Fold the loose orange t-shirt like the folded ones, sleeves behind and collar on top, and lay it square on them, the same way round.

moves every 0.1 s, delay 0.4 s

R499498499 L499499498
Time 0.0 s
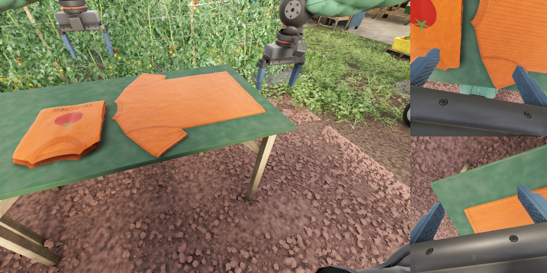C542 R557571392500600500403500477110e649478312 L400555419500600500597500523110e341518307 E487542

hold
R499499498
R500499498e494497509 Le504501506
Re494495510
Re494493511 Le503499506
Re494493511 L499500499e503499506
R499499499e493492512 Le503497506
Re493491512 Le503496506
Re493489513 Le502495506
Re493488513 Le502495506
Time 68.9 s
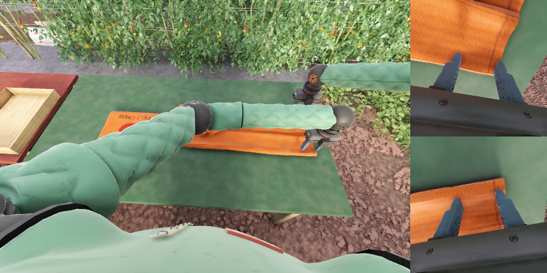C556 R617676409500600500600500494050e662553311 L614677352500600500600500494050e487617348 E508556

hold
R499501500 L498501499
R499507500 L498506498
R499511500500499499500 L497511498
R499512500 L498512499
R499510499 L498510499
R499506498 L498506498
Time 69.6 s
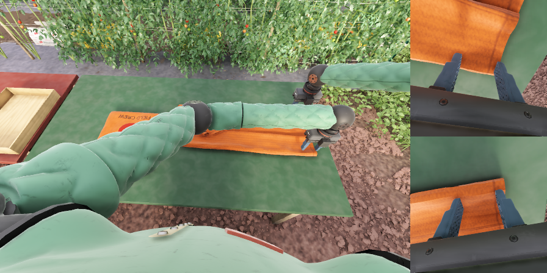C556 R618677409500600500600500494050e662553311 L614677352500600500600500494050e487617348 E508556

L498503499
L499502499
L499502499
hold
hold
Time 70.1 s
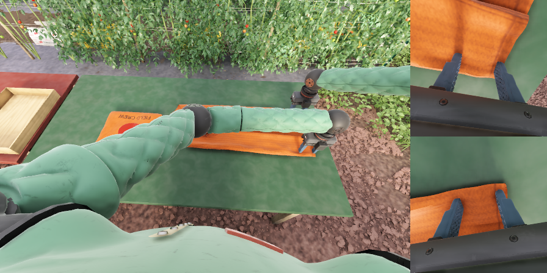C556 R617682410500600500600500495050e661557312 L613682352500600500600500494050e487620347 E508556

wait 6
R499501499499500500490 L499502499500500500490
R499501499499500500490 L499502499500500500490
R499501498500500500490 L498501499500500500490
R499501498500501500490 L498501499500500500490
R500501498500501499490 L499502499500500501490
R500502499500500499490 L499502499500500501490
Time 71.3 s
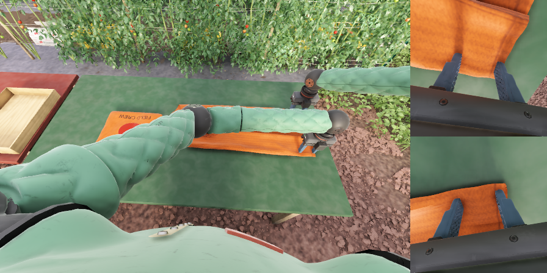C556 R618682410500600500600500495050e661557313 L614682352500600500600500494050e487620347 E508556

R500501499500500500490 L498501499500500500490
R500501498500500500490 L498502499500499500490
R500502498500500500490 L498502499500499500490
R499502498500500500492 L499501499500500500490
R500501498499500500493 L498502499500500500494
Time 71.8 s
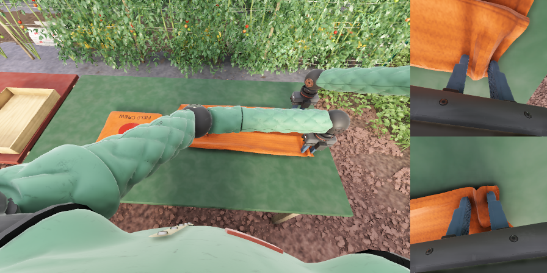C556 R618682410501600500600499494026e661557313 L614682352500600500600500494030e488620347 E508556

R500501498499500499495 L498502499500500501494
hold
R499502498500500500500
hold
R500501498 L499501499
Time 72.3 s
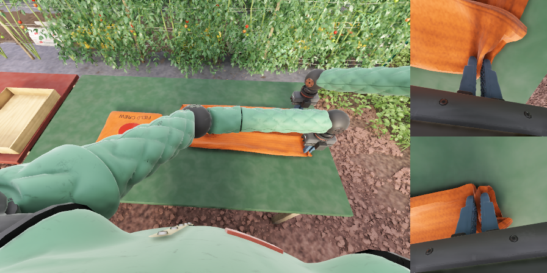C556 R618682410500600500600500494008e661557313 L614682352500600500600500494007e487620347 E508556

hold
L499502499
hold
hold
hold
hold
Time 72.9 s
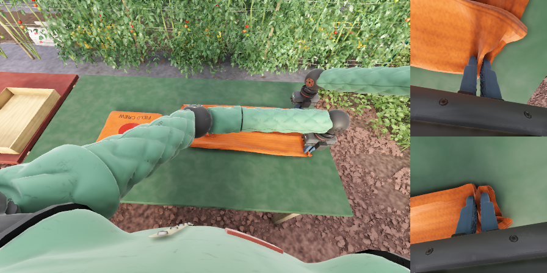C556 R618682410500600500600500494008e661557313 L614682352500600500600500494007e488620347 E508556

hold
R500502499
hold
hold
hold
R500501498
hold
hold
hold
hold
L498501499
hold
L499502499
hold
hold
hold
R500502498
hold
hold
hold
hold
hold
R500501498
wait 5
R499502499
hold
R500501498
hold
hold
hold
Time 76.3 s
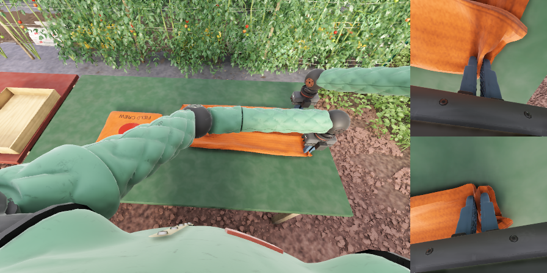C556 R618682410500600500600500494008e661557313 L614682352500600500600501494007e488620347 E508556

hold
hold
hold
R500502498
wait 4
R500501498
hold
hold
hold
R499495499 L498495499499500499500
R499488499 L498488499
R498482499500501499500 L497483499
R497479499 L497479498500500499500
R495477498 L495478499
R495477498500500499500e497492504 L495477499500500499500
R493476500 L494477500500500499500
R492476501500499498500 L492476500500500499500
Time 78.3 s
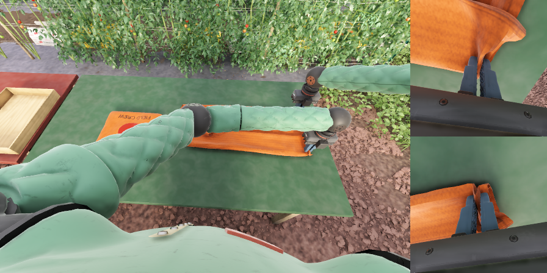C556 R617677409501600500600499494008e662554311 L613678352500600499600500494007e485619348 E508556

R491477499 L490477500500500498500
R489475500500500497500 L489475500e492494508
R488476500 L488476499500500498500e491493509
R485474500500500497500 L486474500500500497500
R483474500500500497500e490491512 L484474500499500497500
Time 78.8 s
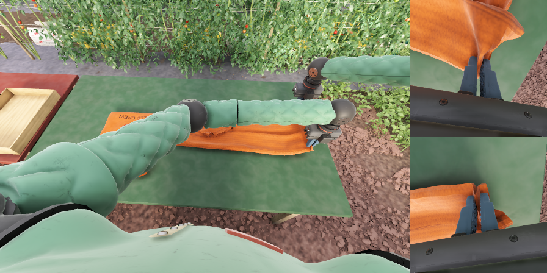C556 R615668410502600500600498494008e663550311 L611668352502600500600498494007e483617351 E508556

R482475500500500496500e488489514 L482475500499500497500
R480474501499500496500e486490516 L480476501500500497500
R479475500499500496500e487492514 L478476501500500496500
R476476501500500496500e485492516 L476476500500500496500
R474477500500500495500e483493518 L474477501499500496500
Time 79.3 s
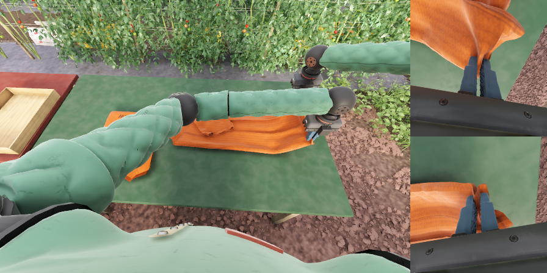C556 R607654410507600500600493494008e661541313 L603654353507600499600493494007e473614356 E508556

R472476501500500495500e480490520 L473476501499500495500
R470479500499500495500 L470480501499500495500
R469479501499500495500 L468480501500500495500
R466479502500500494500 L466480501500500495500
R465482502500500494500e471492525 L466482501500500495500
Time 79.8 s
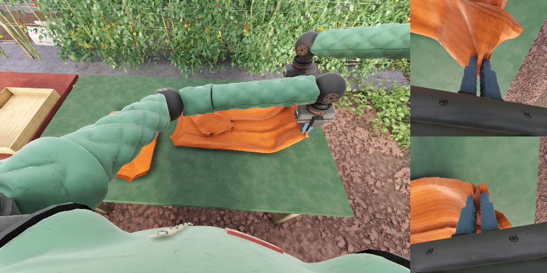C556 R596642411515599499599485494008e655533319 L592642354515599499599485494007e459613360 E508556

R464483502499499494500e468491526 L464483502499500494500
R462484502499499494500 L462484502499500494500
R461487501500500493500 L460487501500500494500
R460488501500500493500 L461489501500500494500e455503495
R459490502500500493500 L460491502499500494500
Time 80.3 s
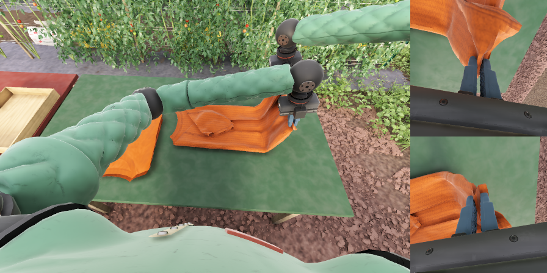C556 R582633412523597499597477494008e646528326 L578633354523597499597477494007e444614361 E508556

R459492502500500494500e457500527 L459492503499500494500
R459494502500500494500e455500526 L459494502500500493500
R458495502500500493500e454503525 L458496502500500493500
R458497501499500493500e453507524 L458498501499500494500
R459500501499500494500e452509523 L459500502499501494500
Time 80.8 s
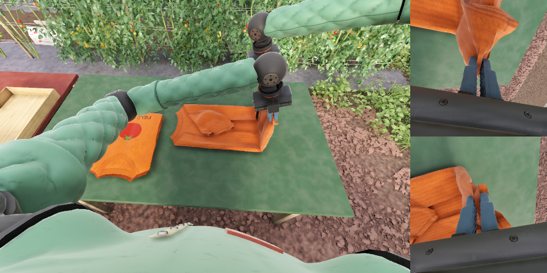C556 R560627414535593498593465494008e626523340 L556627356535594497594465495007e416617358 E508556

R459502502500500494500e452510521 L460503502500501494500
R460504502500500494500e451513520 L461505502500500494500
R461506501500500494500e452516518 L462506501500500495500
R464508501500500494500e452516516 L463507501499500495500
R465509501500500495500e453517514 L464510502499500495500
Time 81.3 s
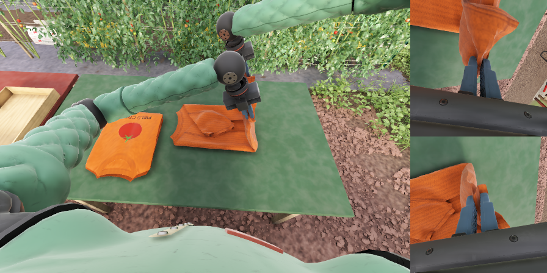C556 R539626415546589497589454495008e605522351 L535626358546589497589454494007e390619348 E508556

R467510502500500495500e455520512 L467511501500500495500
R468513501500500495500e454522511 L468513501500500495500
R470514501500499496500e457522509 L470514501500500496500
R471514501501499496500e459523507 L471515501500500496500
R474516500500500496500e461524505 L474515501500500496500
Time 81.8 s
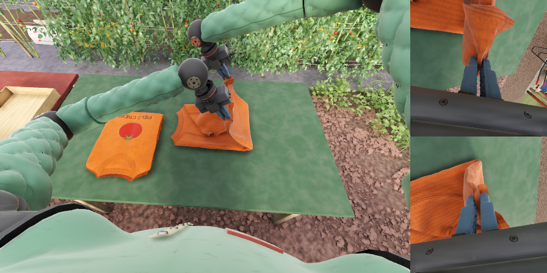C556 R522630417554584496584446495008e588526357 L518630359554584496584446495007e371619336 E508556

R475517500500500497500e460527505 L475517501500500497500
R478517501500500498500e464525503 L478518500500500497500
R479519500500500498500 L479519501
R481518501501500498500 L481518501500500498500
R483519500501499498500 L483519500500500498500
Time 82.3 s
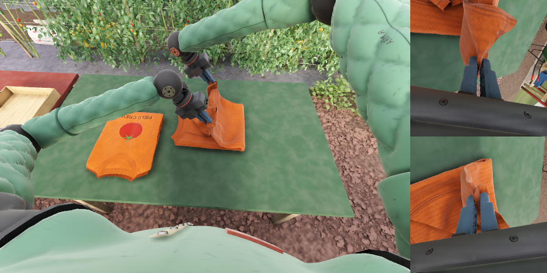C556 R505639418561579496579439495008e566536361 L500639361561579496579439495007e350616319 E508556

R485519500500499498500 L485519499
R487518499 L487519499500500499500
R489518499 L489519500
R491518500e476525498 L491519500
R492518499e477522497 L493518500
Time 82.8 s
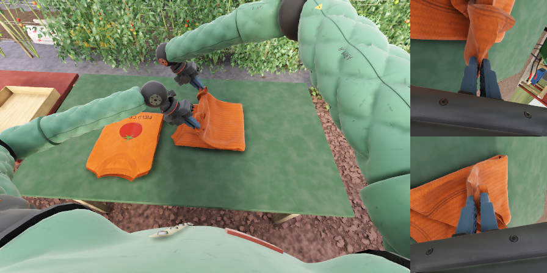C556 R494649419564577497577436495008e553546362 L490649362564577496577436495007e341614309 E508556

R493517499e479524497 L493517499
R495518499e484531497 L494517499
R496516500e490535496 L496516499
R498516499e489532496 L498516499
R499515498 L498516499
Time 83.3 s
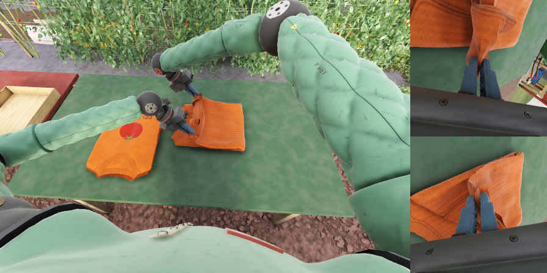C556 R489660420564576496576436496008e545554361 L485660362564576496576435495007e339614304 E508556

R500514498 L499514499
R500511499 L500512498
R500506499
R501501499 L501502499
hold
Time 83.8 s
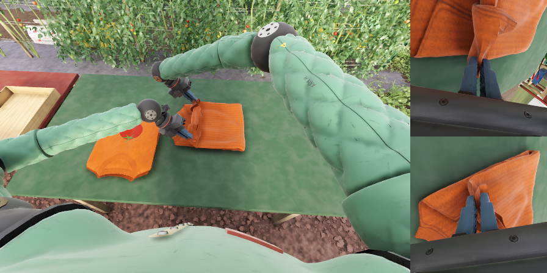C556 R487668420564577496576436496008e544564360 L482668362564576496576435495007e338616302 E508556

hold
hold
R501498499500500499500
hold
L502499498
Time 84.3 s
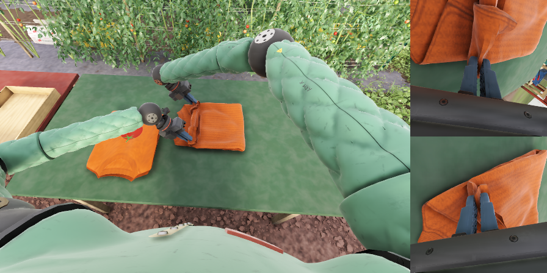C556 R487672420564577496576436496008e543566360 L482672362564576496576436495007e339617302 E508556

hold
hold
L501498499
hold
hold
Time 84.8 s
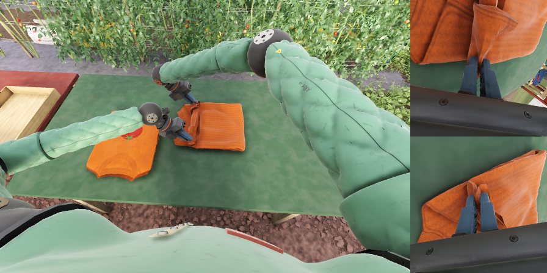C556 R487672420565576496576435496008e543567359 L483672362564576496576435495007e339617302 E508556

hold
R499499498500501501533 L500499499500499500534
R498499498 L498499499
R496498499501500502500 L496499499500500502500
R493498499501500504500 L492499499500500503500
R488500500500500506500 L488500500501500506500
R484503500500500508500 L484502500501500508500
R481503499501500510500 L482503500500500510500
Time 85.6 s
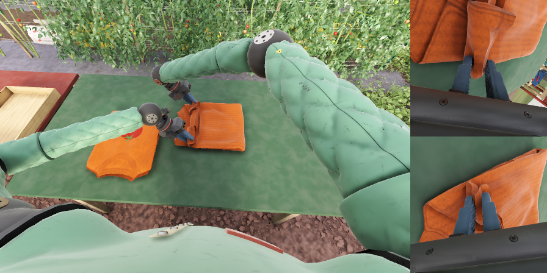C556 R486672420564577496577436495033e543567359 L482672362564576496576436496040e339617301 E508556

R480503499501500511500e492510498 L479503501501500511500
R479501500501500510500e489509497 L479501500501500510500
R478499500501500509500e489509496 L478499500501500509500
R480495499500500507500e488508496 L480495500500500507500
R482489499500500506500 L483490500500500506500
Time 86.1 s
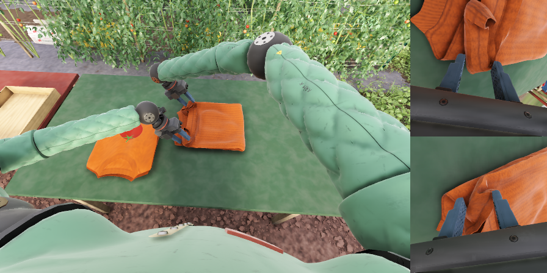C556 R479673420555584496583445495041e543568359 L475673363555583496583445495041e337613302 E508556

R486480500500500506500 L486481500500500506500
R490473500501500506500 L489473499500500507500
R494466500501500508500 L494466499501500508500
R497466499501500510500e514486503 L497466499501500509500e503489516
R500476499 L500477499500500507500
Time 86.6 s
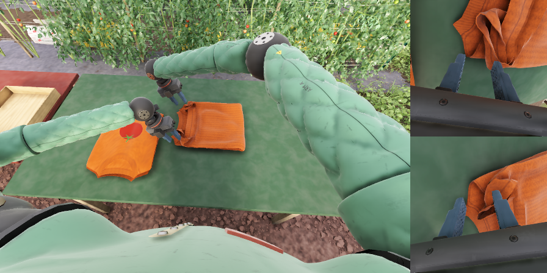C556 R467671421541591497591459494041e543567359 L464671363542591497591458495041e333606302 E508556

L500491499
hold
hold
L501499499
hold
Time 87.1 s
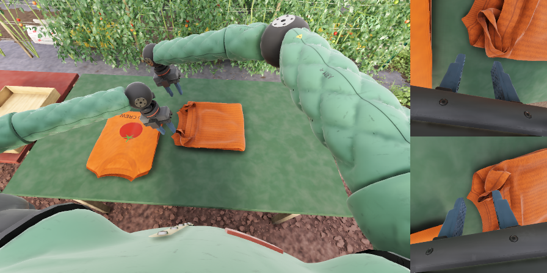C556 R464658421530595499595470494041e550559361 L461658364531595498595469495041e332601307 E508556

R503498498500500501500
R504498498 L503498499
R504498498
hold
hold
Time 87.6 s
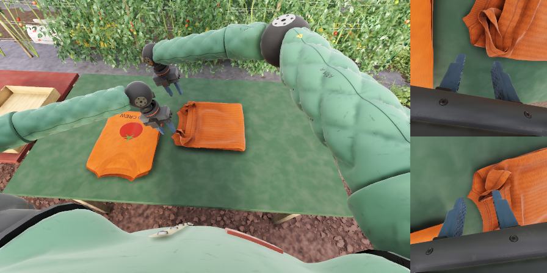C556 R464658421530595498595470494041e551559361 L461658363530595498595470495041e333601307 E508556

hold
R510498498500500501509 L510499498501500501509
R519498498500500503500 L520498498501500503500
R528498498500500504500 L529498498500500504500
R531498497500500505500 L531498499500500505500
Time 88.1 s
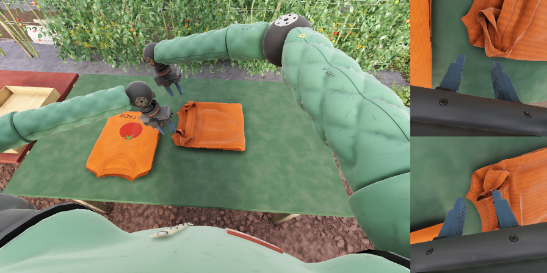C556 R465658421529596498595471494041e551559361 L461658364530595498595470495041e333601307 E508556

R533498496500500505500e531501499 L533499498500500506500
R535498496500500505500e536500497 L535498498501500506500
R536498495501500506500e536502497 L537499498501500506500
R540500495500500506500e542505494 L540501498500501506500
R541500496500500507500e543506492 L543500499501500507500
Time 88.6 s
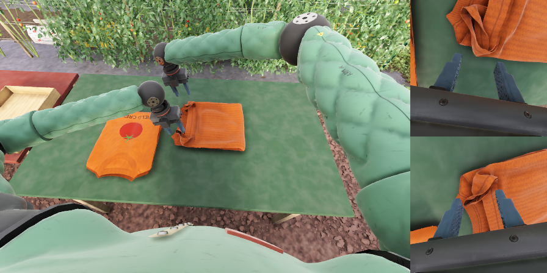C556 R475658420525597498597475494050e564559361 L471658363526597498596474495050e341608314 E508556

R543503497500500507500e543508490 L544503498501500507500
R544503497501500507500e544508488 L544503498501500507500
R544505495500500506500e543510486 L544505498500500507500
R544507494500500506500e541513485 L544507497500500507500
R543507496500500507500e541512483 L544507498501500507500
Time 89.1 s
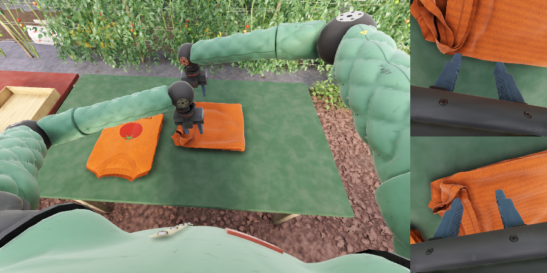C556 R496659418513599499599487494050e593557357 L492659363513599500599487494050e368620332 E508556

R542509496500500507500e537513483 L543508498501500506500
R540510496500500506500e533513483 L541510498501500506500e550505518
R539509496501500506500e531513483 L539510498501500506500e546491524
R536510496501500506500e529514483 L536510498501501506500e544488524
R533509496500500505500e524514484 L533508499500501505500e541488520
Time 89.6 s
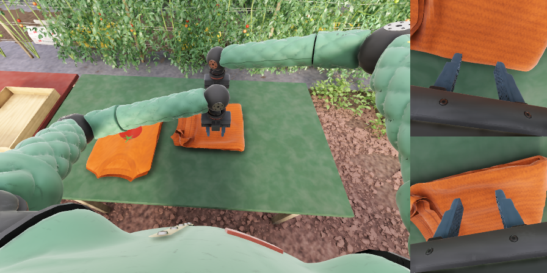C556 R518662417501600500600499494050e616560348 L514663362500600500600500494050e394627344 E508556

R530509497500500505500e520514486 L531508498500500504500e538485520
R526507498500500504500 L527507499500500504500e534486516
R521506498500500503500 L521506499501500503500e529494509
R511502498 L511503499
L503500499500500500500
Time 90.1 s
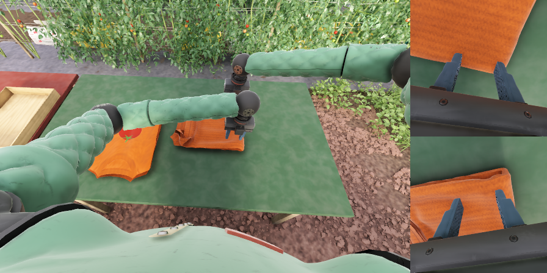C556 R536668415490600500599510494050e632564338 L533669362490599501599510493050e415622355 E508556

R498498499
hold
hold
hold
R499499499 L499499499
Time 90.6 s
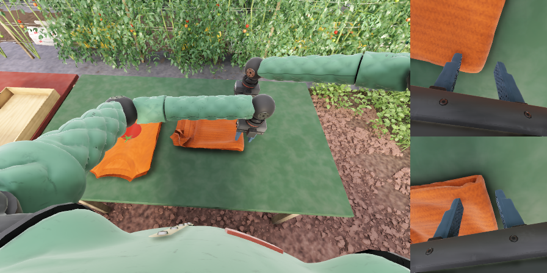C556 R543671415486599500599514494050e636566335 L540671361486599501599514494050e422620357 E508556

R497499499 L497499499
L496499499
hold
hold
hold
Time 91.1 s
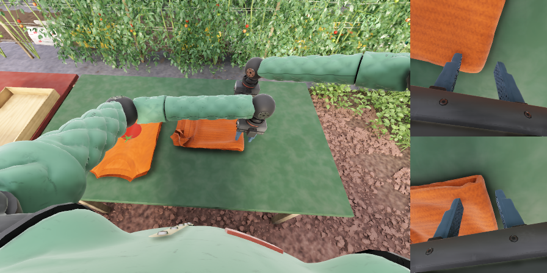C556 R543671415487599500599513494050e636566335 L540671362486599501599514494050e422620357 E508556

R499499498 L499500499
R497504495501500501500 L497505500
R496510493 L495510500500499500500
R496514492 L495514500
R496515494 L496515499
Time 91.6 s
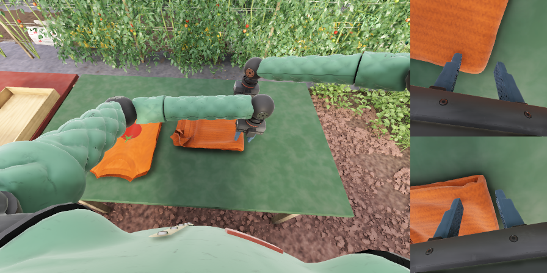C556 R543671414487599500599513494050e636566335 L540671361486599501599514494050e422620357 E508556

R497517495 L497517499
R498516497 L498516499
R498510499 L499510499
R498505500 L499504499
R499502499 L499502499
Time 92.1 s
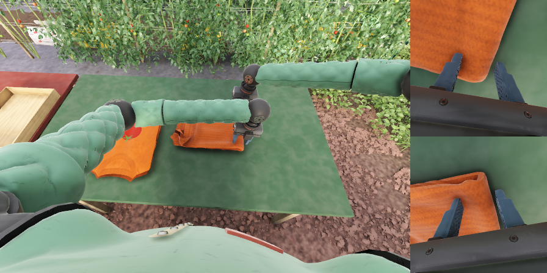C556 R542679412486599501599514494050e635571335 L538679362486599501599514494050e420623355 E508556

R499501499 L499502500
hold
hold
R499502499
hold
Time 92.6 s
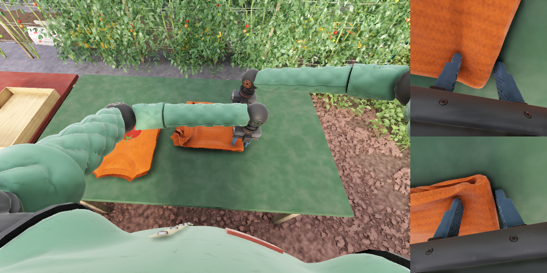C556 R541682412485599501599515494050e635573335 L538682362486599501599514494049e420625354 E508556

hold
hold
hold
R499501499
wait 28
R499501499500500500460 L499502500501500500460
R499501499500500500460 L499501500501500500460
R499501499500500500460 L499501499500500500460
R500502499500500499490 L499502498500500499490
R500503498500500499495 L498503499500500500495
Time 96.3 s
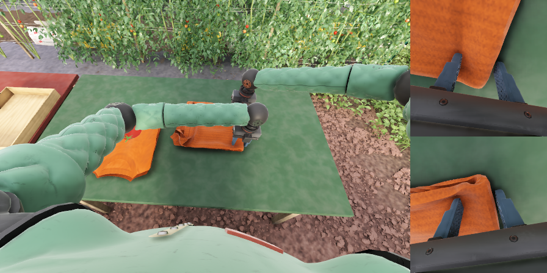C556 R541682412486599501599514494050e635573336 L538682362486599501599514494049e420625354 E508556

hold
R500503499500500500495 L499502499500500500492
L499500499500500499493
hold
hold
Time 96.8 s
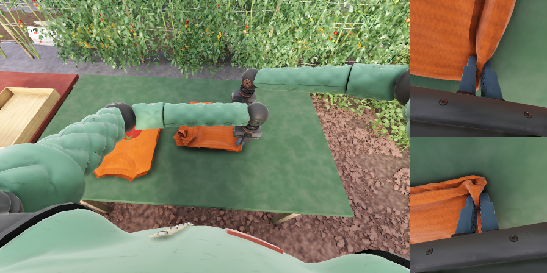C556 R541681413485599501599515494011e635573336 L538682363486599501599514494016e420624355 E508556

R500502498
hold
L499501498
hold
hold
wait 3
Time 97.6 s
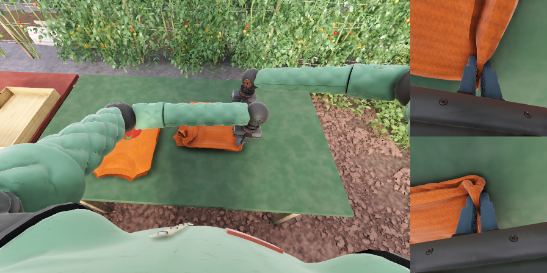C556 R541682412485599501599515494008e635573335 L538681362486599501599514494008e420624354 E508556

L499502499
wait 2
R500500499500500498500 L500500498
R500498499499501498500 L500498499499499500500
R500494499499501498500 L499495499
R500490499 L499491499500500499500
R499485499 L499486498
R499481499500500499500 L499482498500500499500
R498478499 L498479498
R496476498500500499500 L497476499500500499500
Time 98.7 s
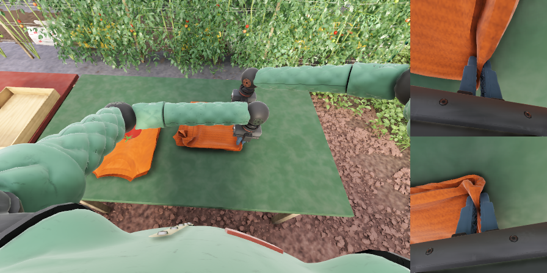C556 R541680412487599501599513493008e635571335 L538680362486599500599514494008e420624354 E508556

R495475499500500499500e495489506 L495474500500500499500e496489507
R495473500500500498500 L494472500500500498500e494478513
R494470500 L494470500e493471516
R493468499500500499500 L493469499499500499500e494475513
R492466499500500498500 L493467499499500499500e493477511
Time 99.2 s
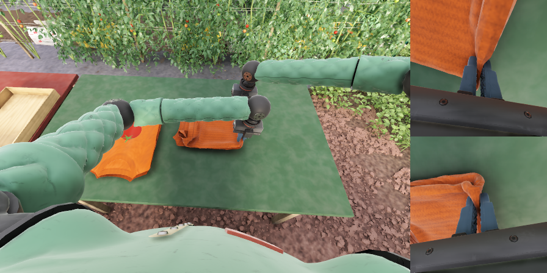C556 R541672412488599501599512493008e636567335 L538672362487599501599513494008e419622356 E508556

R491466499 L491466499e491468515
R490464500 L490464500500500498500e490468513
R490464500499500499500 L490464499e490475509
R489461500499500498500 L490462499500500498500e489467511
R489463499500500498500 L489463499e489464512
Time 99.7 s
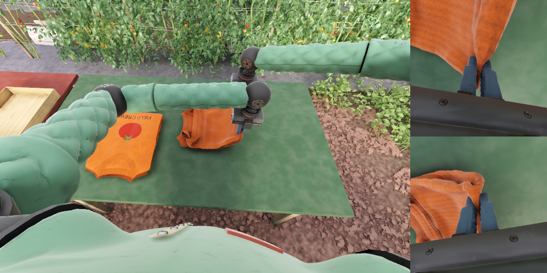C556 R537655412491600501599509493008e635556337 L534655362490600500599510494008e414605364 E508556

R489461499500500498500 L488461500499500499500e488471508
R488461500500500498500 L489461499499500498500e488479504
R488461500 L488461500e487465507
R488462499500500498500 L488463500500500499500e487462507
R488464499 L488463500500500499500e488473503
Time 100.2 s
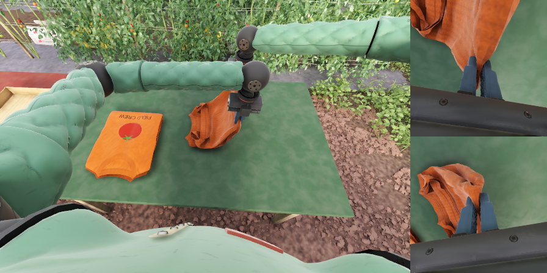C556 R533636412493600500600507493008e633545338 L529636362493600501600507494008e408589369 E508556

R487463500 L488464499e488482501
R488464500500500499500 L488465499499500499500
R489465499500500498500 L488465499499500498500
R490468497500502498500 L487467497500501498500e486481498
R491469495500504498500 L485469495500504499500e483466499
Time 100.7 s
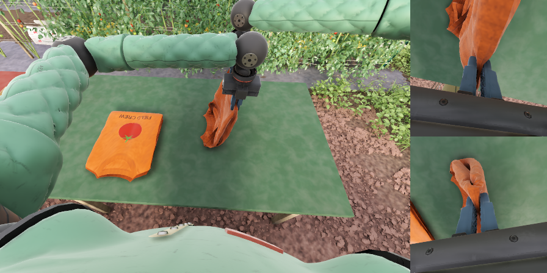C556 R527617412496600500600504493008e630535340 L524617363496600500600504494008e401574371 E508556

R493469492500506499500 L483470493500506499500e481467497
R495473488499507499500 L482473491500507499500e482481495
R497474487500509499500 L482475489499509499500e481490494
R498478486500510499500 L481478488499510500500
R499480484500511499500 L480479488500511500500
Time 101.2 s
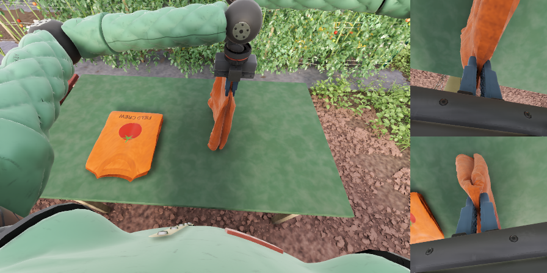C556 R522602412499600500600501491008e627528341 L518602362498600500600502492008e395563371 E508556

R500482482499512500500 L481483487500512500500
R502486480499513500500 L480486486499513500500
R503489478500514499500e503493496 L481490487499514500500
R504493476500514499500e505494495 L482493486500515500500
R505496475500515500500e508497494 L482496486500515500500
